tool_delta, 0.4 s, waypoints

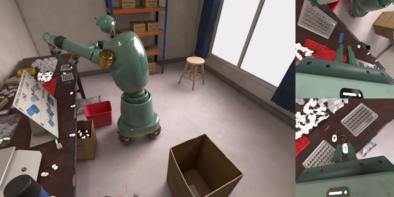R -777 662 1463, -63 75 20, 22 -7 97, 18. L -751 549 1286, 29 93 -22, 71 -37 -60, 12. Base. Camera 1450, 0 59 81, 100 0 0

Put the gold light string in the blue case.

R488459465495519453494 L500500500 B500500500
